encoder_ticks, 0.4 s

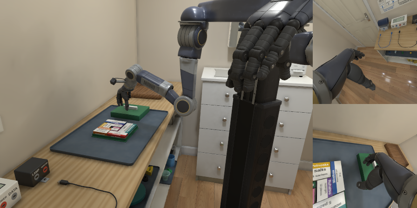R joints -16 10 69 107 -28 -78 29, 297 -518 103, 0 0 -100, 8 -100 0, 66, tips 15 6 125, 24 87 125, 6 87 126, -10 40 66, -21 39 59. L joints 89 90 -45 106 91 -98 17, 383 390 460, 0 0 -100, -100 0 0, 96, tips 15 12 123, 21 -106 124, 4 -106 125, -13 -107 122, -28 -104 102. Torso joints 664. Base. Camera 701 631 542, -44 -83 -33, -88 47 0
1861,2164,2829,3264,1730,1162,2376,66,15,6,125,24,87,125,6,87,126,-10,40,66,-21,39,59,3061,3067,1538,3260,3089,931,2242,96,15,12,123,21,-106,124,4,-106,125,-13,-107,122,-28,-104,102,664,0,0,2048

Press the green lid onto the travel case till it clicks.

1986,2287,2829,3195,1579,1174,2433,66,15,5,124,24,87,125,6,87,126,-10,40,66,-21,39,59,3061,3067,1538,3260,3089,931,2242,96,15,12,123,21,-106,124,4,-106,125,-12,-107,122,-28,-104,102,663,0,0,2048
